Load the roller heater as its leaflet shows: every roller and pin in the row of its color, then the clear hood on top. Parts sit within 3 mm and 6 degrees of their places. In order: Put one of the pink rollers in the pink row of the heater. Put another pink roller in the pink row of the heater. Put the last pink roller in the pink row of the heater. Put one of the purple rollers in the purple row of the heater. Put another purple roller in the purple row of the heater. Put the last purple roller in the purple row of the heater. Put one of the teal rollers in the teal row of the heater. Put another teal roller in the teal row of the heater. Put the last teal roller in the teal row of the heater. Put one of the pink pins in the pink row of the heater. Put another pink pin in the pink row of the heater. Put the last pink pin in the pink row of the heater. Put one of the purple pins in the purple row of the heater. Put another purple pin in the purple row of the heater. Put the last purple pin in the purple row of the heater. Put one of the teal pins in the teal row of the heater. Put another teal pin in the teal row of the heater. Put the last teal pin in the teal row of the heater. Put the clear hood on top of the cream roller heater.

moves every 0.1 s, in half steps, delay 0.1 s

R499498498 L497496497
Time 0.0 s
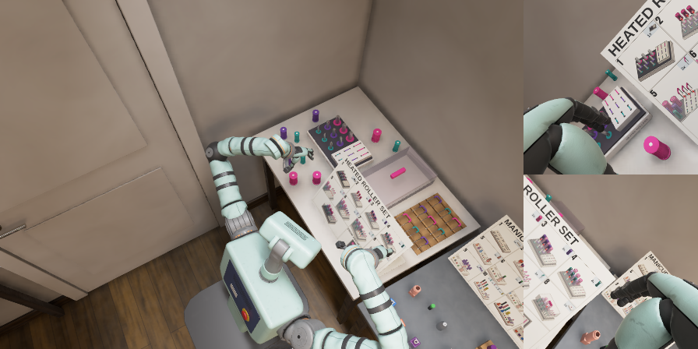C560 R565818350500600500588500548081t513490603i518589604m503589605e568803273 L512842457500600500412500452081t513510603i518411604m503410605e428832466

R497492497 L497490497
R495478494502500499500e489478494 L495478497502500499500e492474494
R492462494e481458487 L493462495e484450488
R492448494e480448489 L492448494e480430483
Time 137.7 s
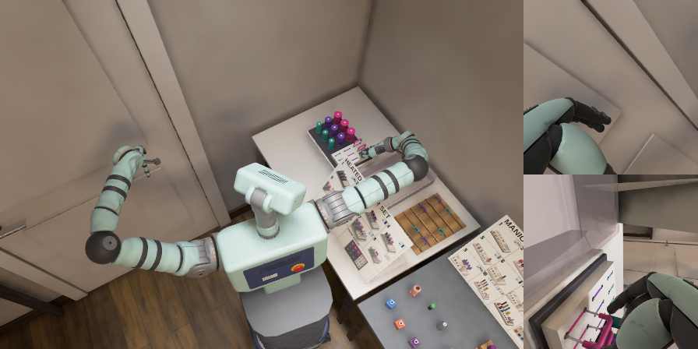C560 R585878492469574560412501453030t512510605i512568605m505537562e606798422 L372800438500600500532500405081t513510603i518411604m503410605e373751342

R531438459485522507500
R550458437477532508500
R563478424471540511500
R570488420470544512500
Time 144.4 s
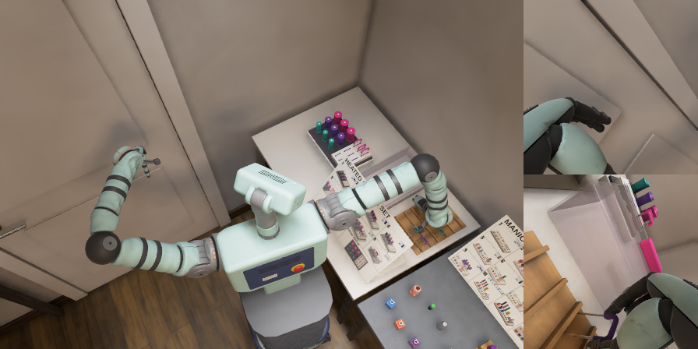C560 R633888426529594517455498589017t513519604i513559605m505538554e606780412 L372800438500600500532500405081t513510603i518411604m503410605e373751342

R499446498503498501500
R501416497508492502500
R500390496517484504500
R500382500528474506500
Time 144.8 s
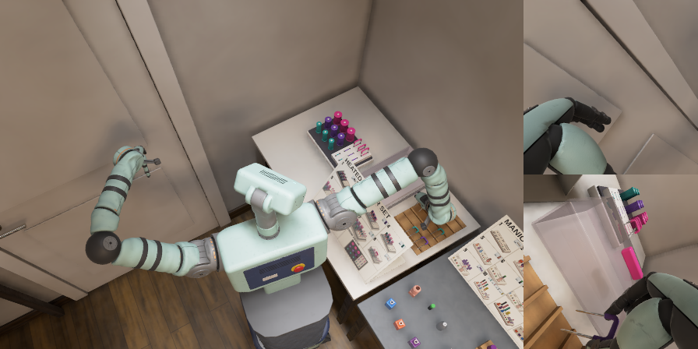C560 R633874426528593522451494587017t513519605i512559605m505538554e600770413 L372800438500600500532500405081t513510603i518411604m503410605e373751342

R502390511535468506500
R504424552538468507500
R505460594536468505500
R501480613536468501500
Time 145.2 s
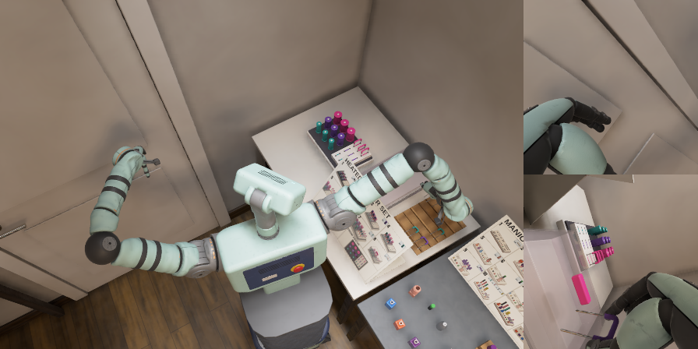C560 R633854435516585550434472570017t513519605i512559605m505538554e600768412 L371800437500600500532500405081t513510603i518411604m503410605e373751342

R497488618535468499500
R489494618533470496500
R479496617531472492500
R465498612527472490500
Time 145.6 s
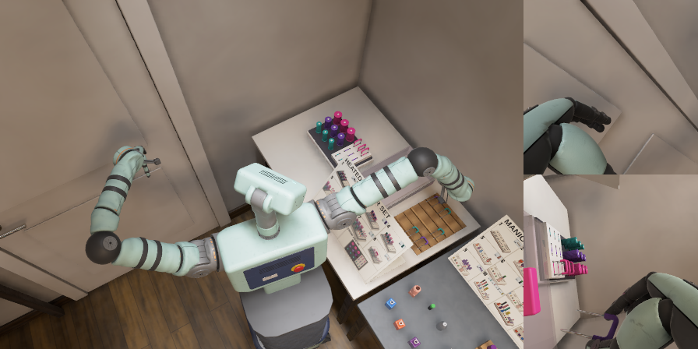C560 R631852461503571571420459543017t513519605i512559605m505538554e604777413 L372800438500600500532500405081t513510603i518411604m503410605e373751342

R451498606524472489500
R433496597520472487500
R419496585518474484500
R402496569513474483500
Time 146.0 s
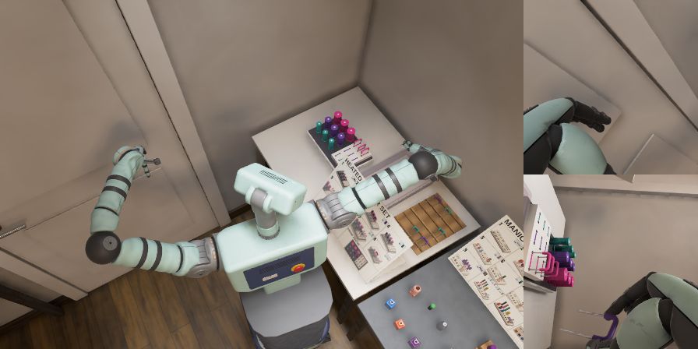C560 R619852484491558581409462518017t513519605i512559605m505538554e606783415 L372800438500600500532500405081t513510603i518411604m503410605e373751342

R391496552510472482500
R384496538506470480500
R381496528501470478500
R378494520496470479500t499507499i501493499
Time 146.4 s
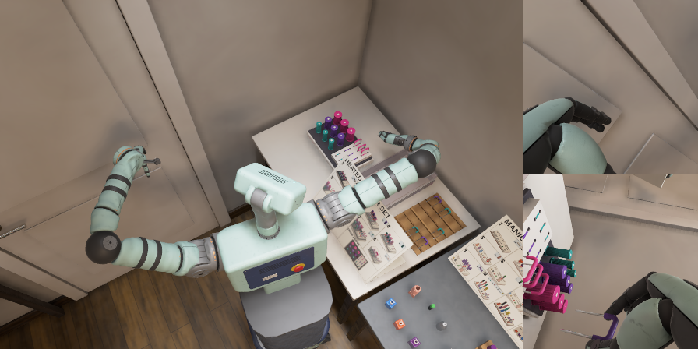C560 R595852496482555581403475496017t513519605i512559605m505538554e605781416 L372800438500600500532500405081t513510603i518411604m503410605e373751342

R381496514494468480500
R392510509492468479500
R410530507489468479500
R449566506487466480500
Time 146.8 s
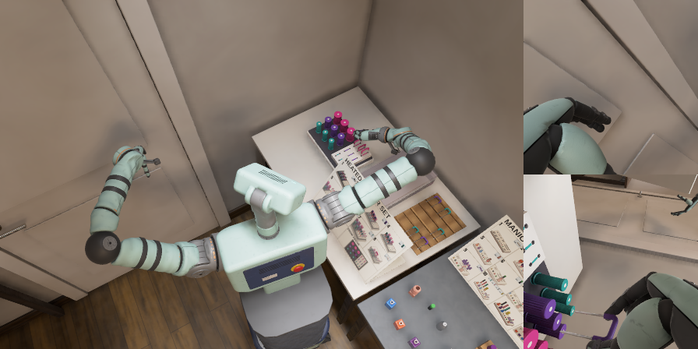C560 R570855499473563573404489474017t512519605i512558605m505538554e605784419 L372800438500600500532500405081t513510603i518411604m503410605e373751342

R485594502485468481500e501586542
R500588500486474485500
R502560499491482489500
R500528496494492494500
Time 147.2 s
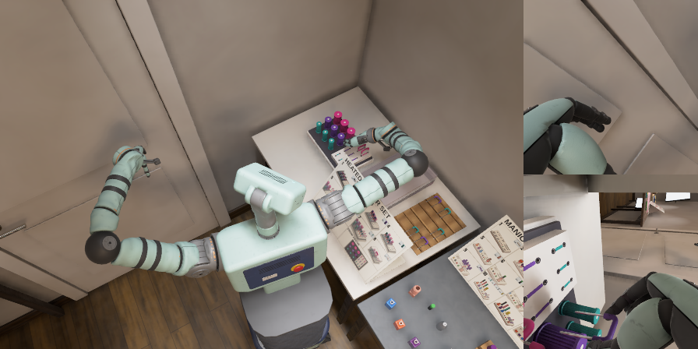C560 R566873500467573560411497454017t511519605i512558605m505538554e604800427 L372800438500600500532500405081t513510603i518411604m503410605e373751342

R497506495498498497500
R498496497t501507499
hold
hold
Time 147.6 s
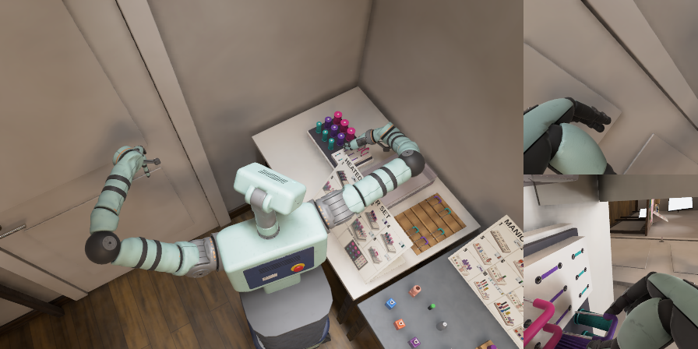C560 R566876499467574558412498452017t512519605i512558605m505538554e604801427 L372800438500600500532500405081t513510603i518411604m503410605e373751342

hold
R502496499490502495500
R502496499479504490500
R502498499486502492500
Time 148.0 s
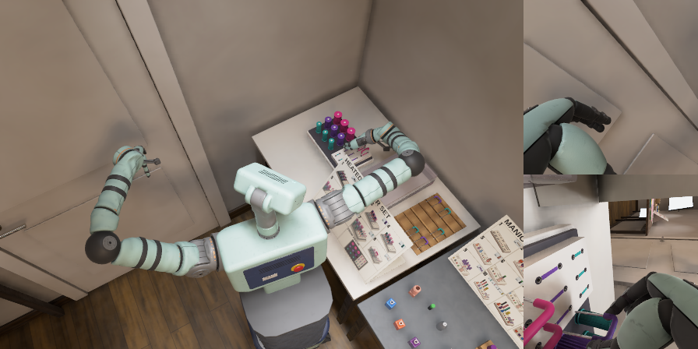C560 R567876499470578554412498453017t512519605i512559605m505538554e603801428 L372800438500600500532500405081t513510603i518411604m503410605e373751342

R499498498
R499500498
R501502497
R501504497
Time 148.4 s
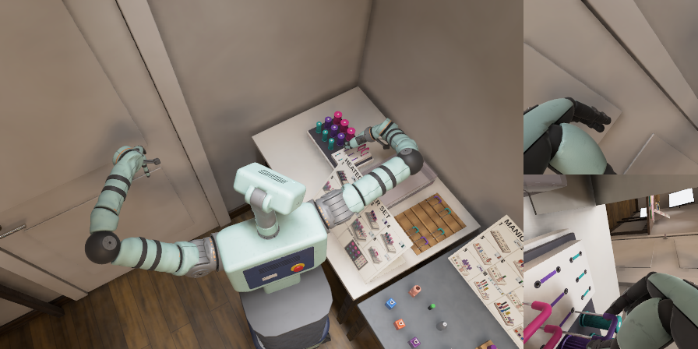C560 R567876499471581551411498454017t512519605i512559605m505538554e603801429 L372800438500600500532500405081t513510603i518411604m503410605e373751342

R499504498
R499502498
hold
hold
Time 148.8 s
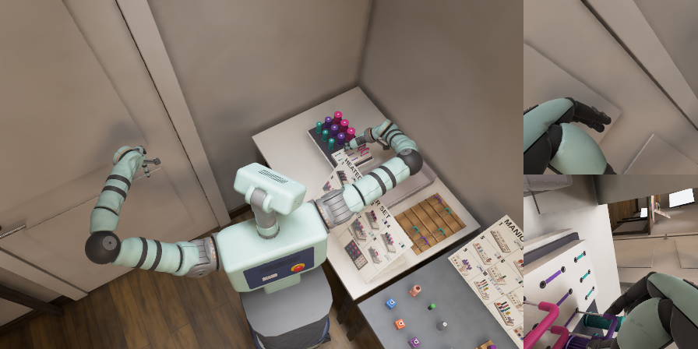C560 R567878499471581551411498454017t512519605i512559605m505538554e603802429 L372800438500600500532500405081t513510603i518411604m503410605e373751342

hold
Rt502507498
R501498497
R499508498
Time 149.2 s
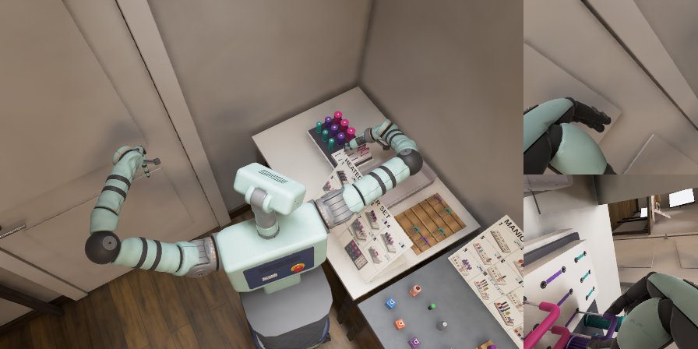C560 R567878499471581551411498454017t513519604i512559605m505538554e603802429 L372800438500600500532500405081t513510603i518411604m503410605e373751342

R498518497
R498516497
R501508497t500505500i501495499
Rt500502500i500498500
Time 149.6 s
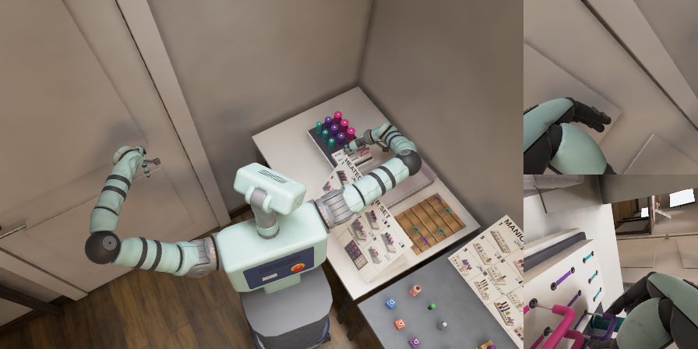C560 R567881499471581551411498454018t513518604i512559606m505538554e602805430 L372800438500600500532500405081t513510603i518411604m503410605e373751342

Rt500500499i500500499
Rt500499500i500501500
Rt500499500i500501500
Rt500498500i500502500
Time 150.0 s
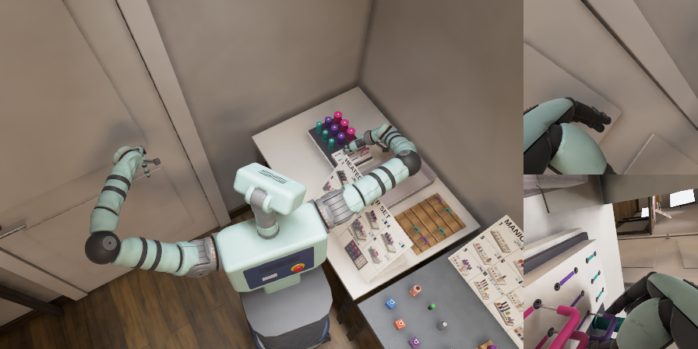C560 R567882499471581551411498454021t513517604i512561605m505538554e602805430 L372800438500600500532500405081t513510603i518411604m503410605e373751342

Rt500496500i500505500m500500501
Ri501504500m500499504
Rt500496500i501502500m500500505
Rm500500505
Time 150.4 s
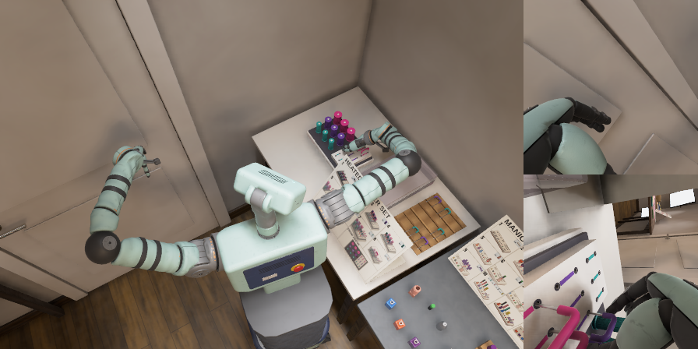C560 R567882499471581551411498454025t513515604i512566606m505537556e602805430 L372800438500600500532500405081t513510603i518411604m503410605e373751342

Rt499496500m500500505
hold
hold
R499474498
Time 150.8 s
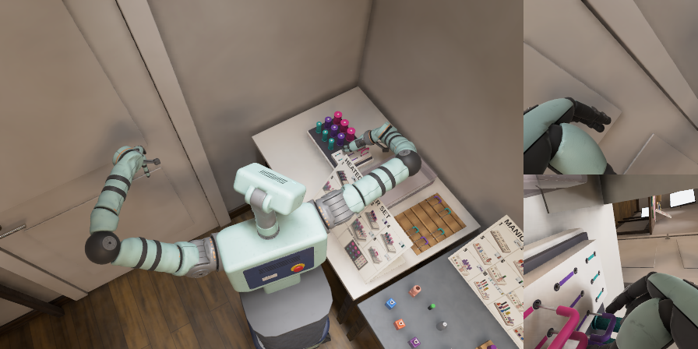C560 R567881499472581551411498454026t513513604i513565606m505537562e602805430 L372800438500600500532500405081t513510603i518411604m503410605e373751342

R501448497t500494500i500502500
R510430482496506500500
R521428463490514504500t500499500
R539452435485524507500t500502500
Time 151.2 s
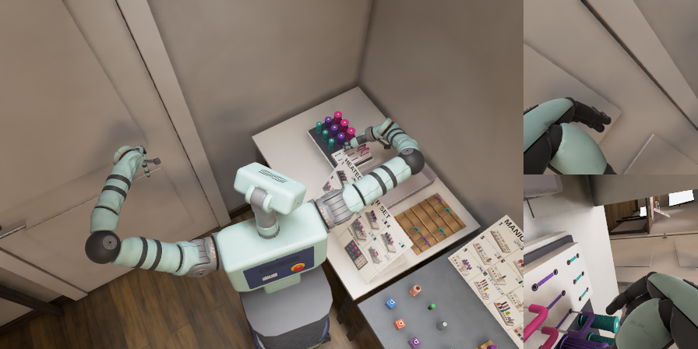C560 R569871497473582551410497457031t513508604i513567606m505537562e604793424 L372800438500600500532500405081t513510603i518411604m503410605e373751342

R556480408479532508500
R563494398477538508500t500502500
R566498399475538509500
R566498399475538509500
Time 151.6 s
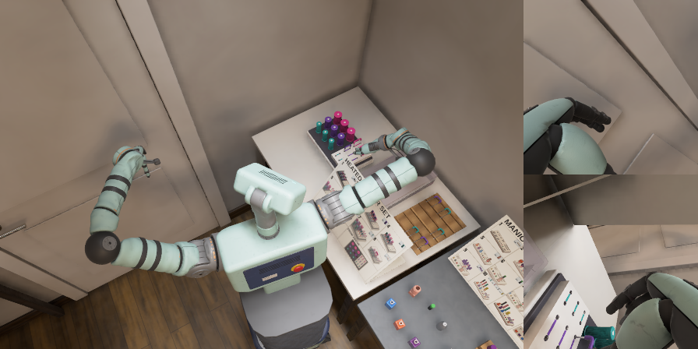C560 R581867477481588543402487483030t513510604i513567606m505537562e604777414 L372800438500600500532500405081t513510603i518411604m503410605e373751342

R566496399475538509500
R566496399477538508500
R567498396475538506500
R565500397474538507500
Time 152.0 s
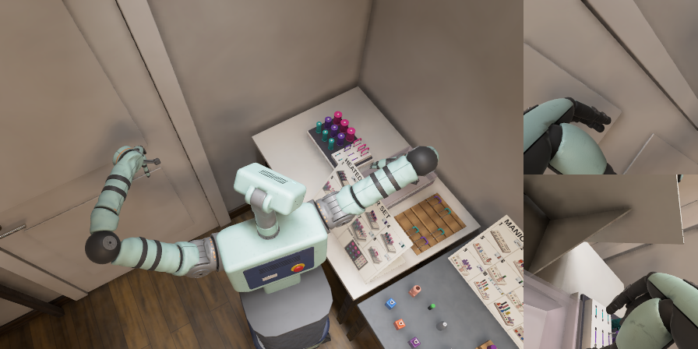C560 R596867455486594532403481515029t513510604i513567606m505537562e601768410 L372800438500600500532500405081t513510603i518411604m503410605e373751342

R566502399475538509500e502496489
R566510402477538508500
R564518403477538508500
R564528403475538509500
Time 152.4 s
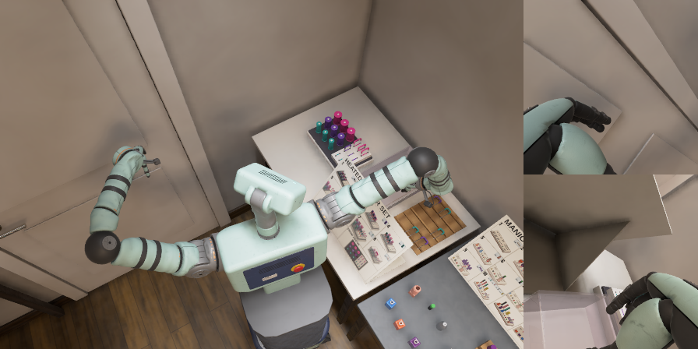C560 R610869433488598518413481546029t513510604i513567606m505537562e602769409 L372800438500600500532500405081t513510603i518411604m503410605e373751342

R563536406475538506500
R561546409475538506500
R559552410475538506500
R558554412475538506500
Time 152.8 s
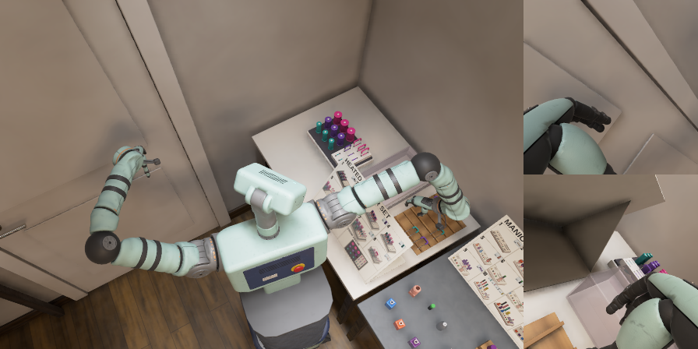C560 R624878413484599504432487572029t513510604i513567606m505537562e608784410 L372800438500600500532500405081t513510603i518411604m503410605e373751342

R555554415475536506500
R542548436482528505500
R525538458488520503500
R510522479493512500500
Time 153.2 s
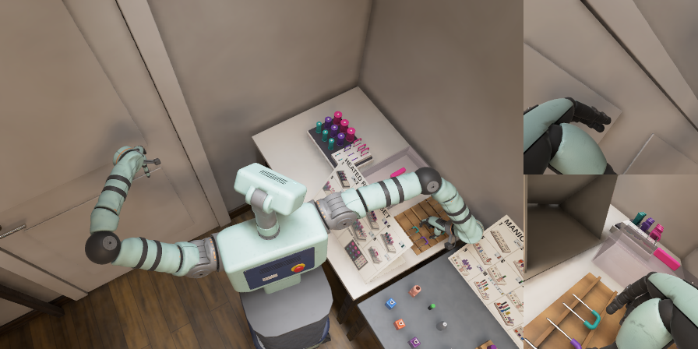C560 R635889397479597493452496587029t513510604i513567606m505537562e612801406 L372800438500600500532500405081t513510603i518411604m503410605e373751342

hold
hold
hold
hold
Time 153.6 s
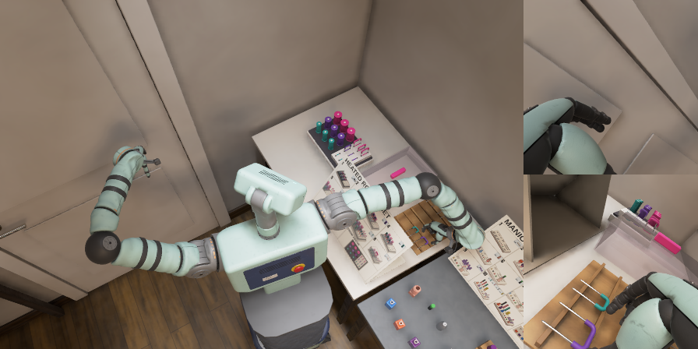C560 R636891395479597491455498589029t513510604i513567606m505537562e612802406 L372800438500600500532500405081t513510603i518411604m503410605e373751342

hold
R482512490500498500500
R467526481
R478528488
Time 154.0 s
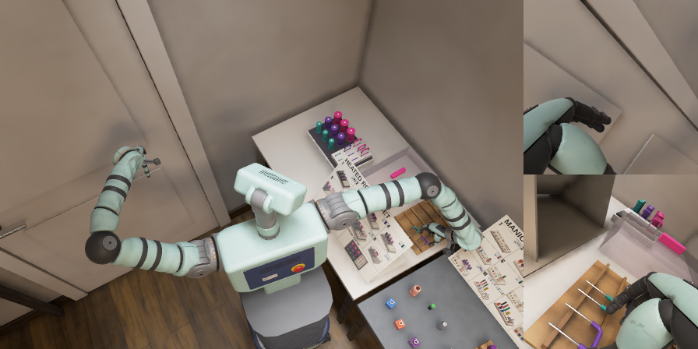C560 R632894393479597491454498589029t513510604i513567606m505537562e612803406 L372800438500600500532500405081t513510603i518411604m503410605e373751342

R496522498
R506514501
R508506502
R504500502
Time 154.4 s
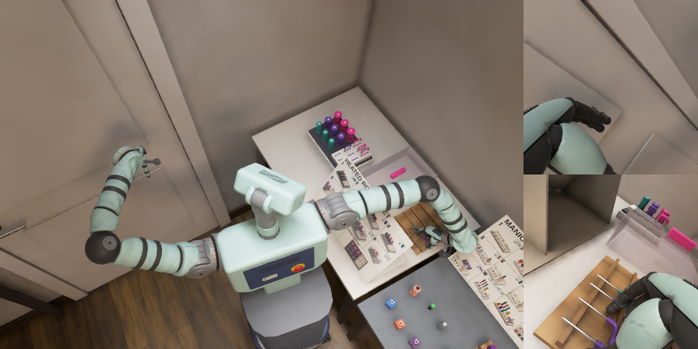C560 R633898393479597491454498589029t513510604i513567606m505537562e612807405 L372800438500600500532500405081t513510603i518411604m503410605e373751342

hold
hold
Rt500503500i500497500
Rt500505500i500495500
Rt500505500i500495500
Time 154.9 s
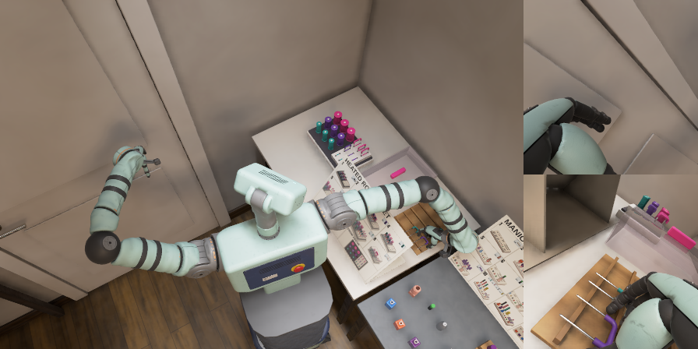C560 R633898393479597491454498589028t513512604i513566606m505537562e612807405 L372800438500600500532500405081t513510603i518411604m503410605e373751342

Rt500504500i500494500
Rt500504500i500494500
Rt500504500i500494500
Rt500501500i500497499
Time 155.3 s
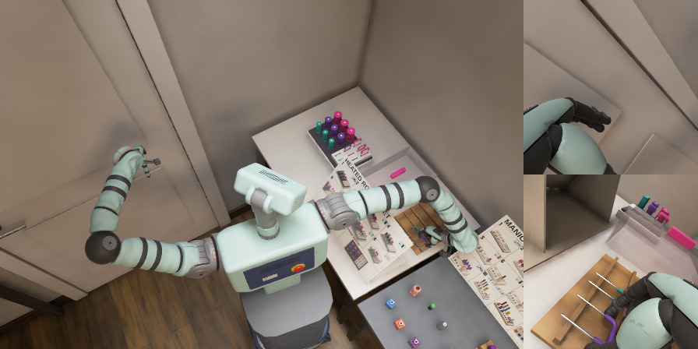C560 R633898393479597491454498589021t513516604i513560606m505537562e612807405 L372800438500600500532500405081t513510603i518411604m503410605e373751342

Rt500505499i500494498m500500499
Rt501507499i501493498m500500497
Rt501508499
Rt500508499m500500497
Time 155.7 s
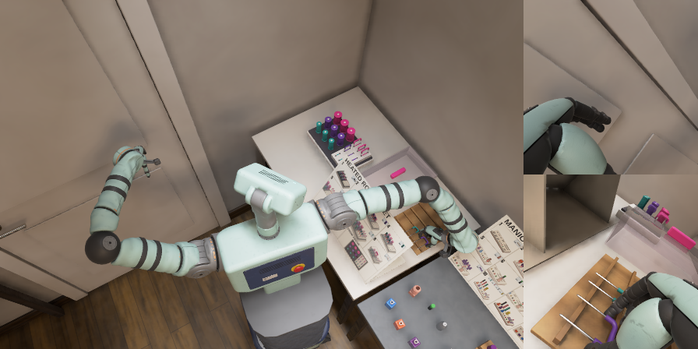C560 R633898393479597491454498589020t513516604i513559605m505537560e612807405 L372800438500600500532500405081t513510603i518411604m503410605e373751342

Rm500500497
hold
R502494499502498496500
R509484504510498479500m500500498
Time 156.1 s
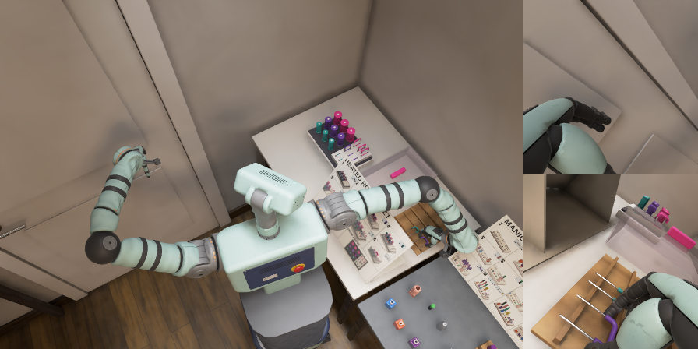C560 R633898393480598492454498589020t513516604i513559605m505537557e612806405 L372800438500600500532500405081t513510603i518411604m503410605e373751342

R514474508520500464500
R513474506523500457500
R509480504523500457500
R503490501518500465500
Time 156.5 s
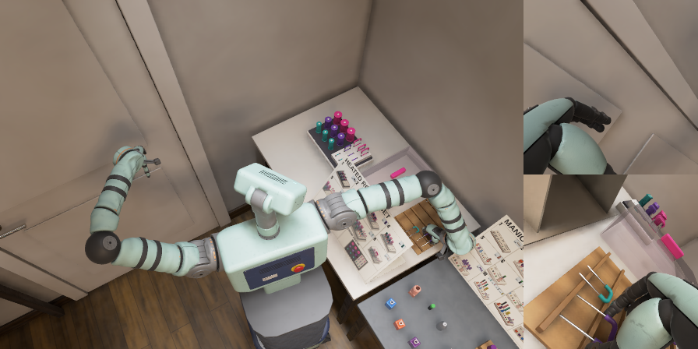C560 R637894395510599507453498588020t512516604i513559605m505537555e612798406 L372800438500600500532500405081t513510603i518411604m503410605e373751342

R495498496514500474500
R491500494512500478500
R490502495510500479500
R486500492506500487500
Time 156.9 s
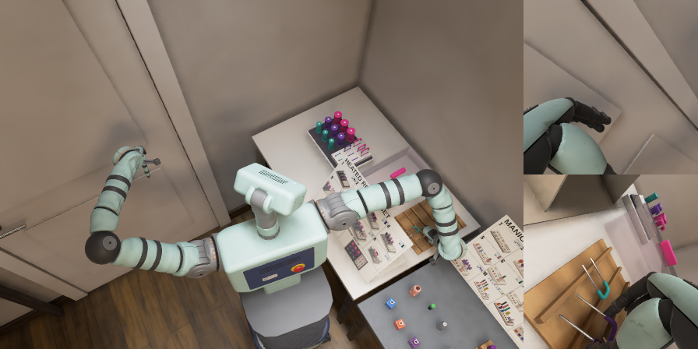C560 R637894395528595517453498588020t512516604i513559605m505537555e612797406 L372800438500600500532500405081t513510603i518411604m503410605e373751342

R483496492502500496500
R483488492
R486482492
R485480491
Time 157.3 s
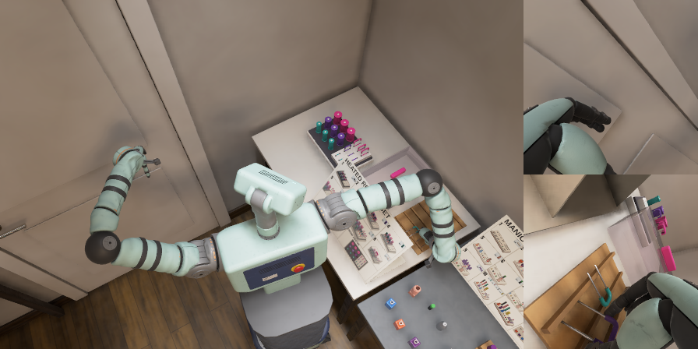C560 R633893394529594518453498588020t512516604i513559605m505537555e612795406 L372800438500600500532500405081t513510603i518411604m503410605e373751342

R482480490
R482482490t502507499m500500499
R481484488
R486482492
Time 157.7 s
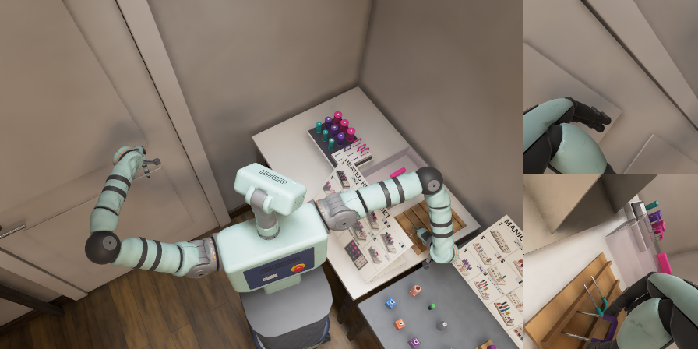C560 R629889391529594518453498588019t513517604i513559605m505537555e611792406 L372800438500600500532500405081t513510603i518411604m503410605e373751342

R495478496
R498466497
R498448501501498502500
R502424515500492507500
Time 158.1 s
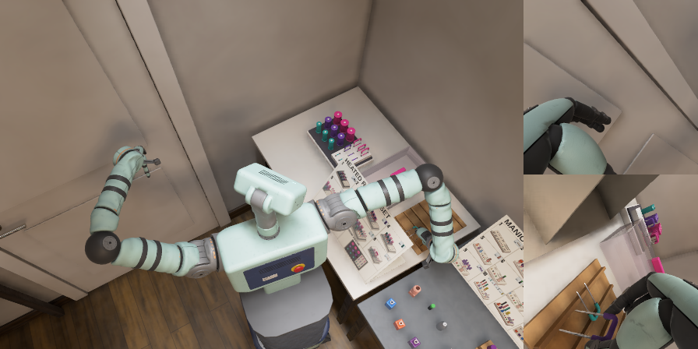C560 R629882391529594518452498588017t514518604i513558605m505537554e610787407 L372800438500600500532500405081t513510603i518411604m503410605e373751342

R506410536499484513500
R511418569499476517500
R516432596501470523500
R517440610502468525500
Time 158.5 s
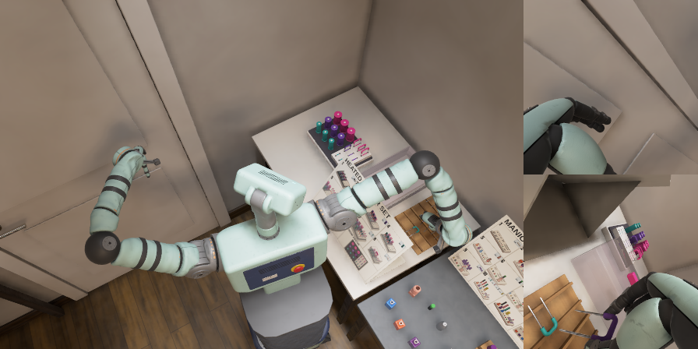C560 R631865405514597520439492579017t514518604i513558605m505537554e603772411 L372800438500600500532500405081t513510603i518411604m503410605e373751342

R514444612504468526500
R509450612506468525500
R503460614508470521500
R493468616512472519500
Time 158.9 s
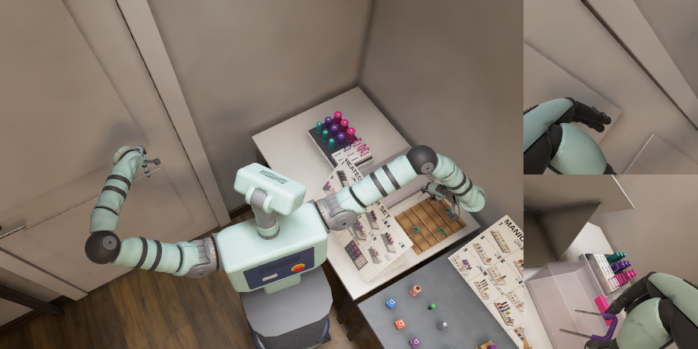C560 R632855431491597524424478561017t514518604i513558605m505537554e602771412 L372800438500600500532500405081t513510603i518411604m503410605e373751342

R481476616515472516500
R467484613517472513500t499506499i500494499
R453494610519474512500
R436498602521474508500
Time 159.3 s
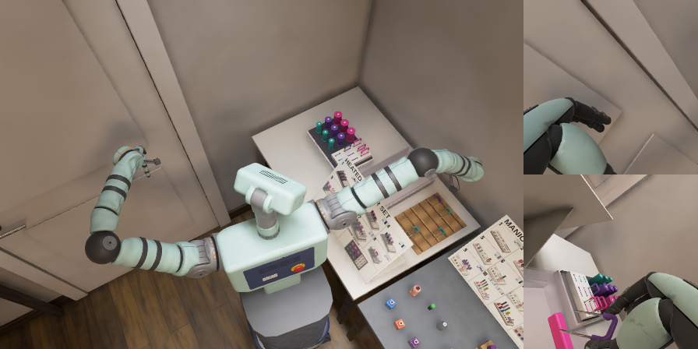C560 R625852457474592530416463541017t513518604i513558605m505537554e604777413 L372800438500600500532500405081t513510603i518411604m503410605e373751342

R422498594524474504500
R410496583526474500500
R400498570527474497500
R392498561526472493500
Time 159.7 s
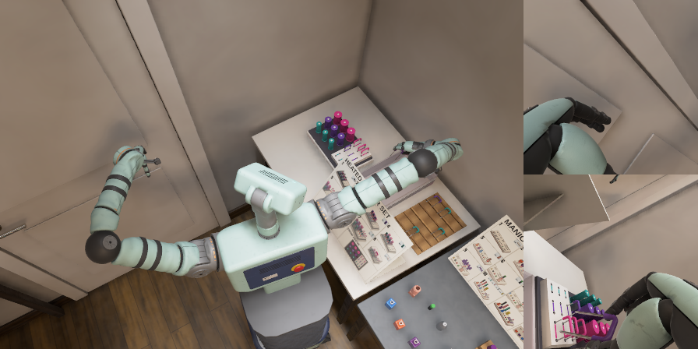C560 R606852476467585540411458516017t513518604i512558605m505537554e605780415 L372800438500600500532500405081t513510603i518411604m503410605e373751342

R386498555527472490500
R384496549529470486500
R384498545530470484500
R393512537529470482500
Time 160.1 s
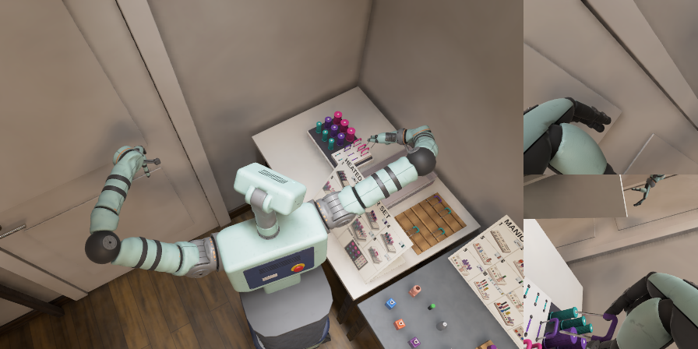C560 R582852488465580549406467487017t513518604i512558605m505537554e604780417 L372800438500600500532500405081t513510603i518411604m503410605e373751342

R409532529528468477500
R447568514527468476500
R481600500526468474500
R495592496519474478500e499554522
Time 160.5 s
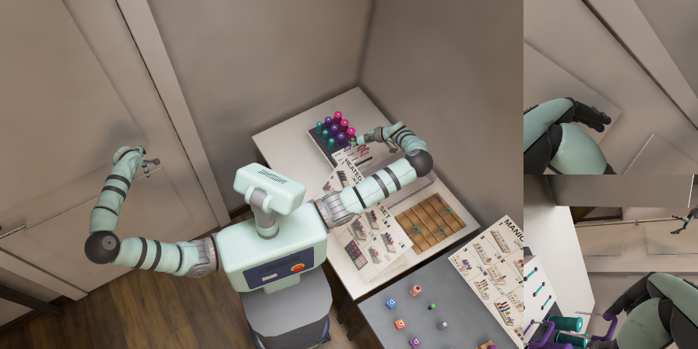C560 R570867493466575556409489460017t512518604i512558605m505537554e606793421 L371800438500600500532500405081t513510603i518411604m503410605e373751342

R500562496514484484500e498536515
R498530497506492491500e499518506
hold
hold
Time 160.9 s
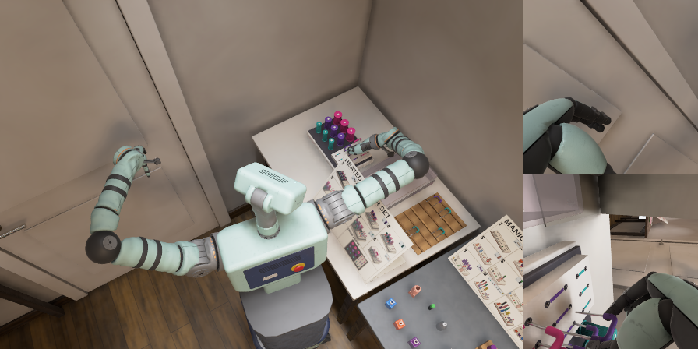C560 R570876493467574558412498452017t512518604i512558605m505537554e605797423 L372800438500600500532500405081t513510603i518411604m503410605e373751342

hold
hold
hold
R500496500494500494500
R500496500487498491500
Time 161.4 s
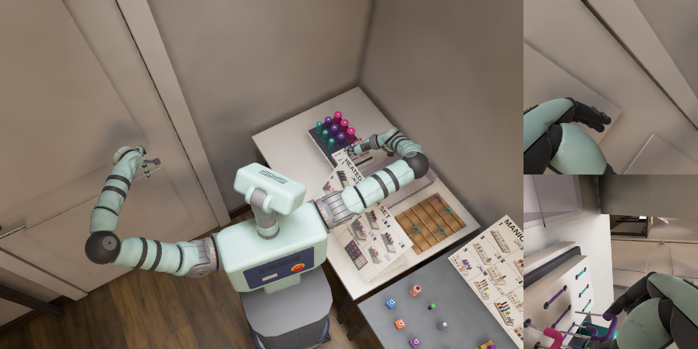C560 R570876493467575558412498452017t512518604i512558605m505537554e605797424 L372800438500600500532500405081t513510603i518411604m503410605e373751342

R500496500485498491500
R500496500485498491500
R499496498490498495500
R499498498
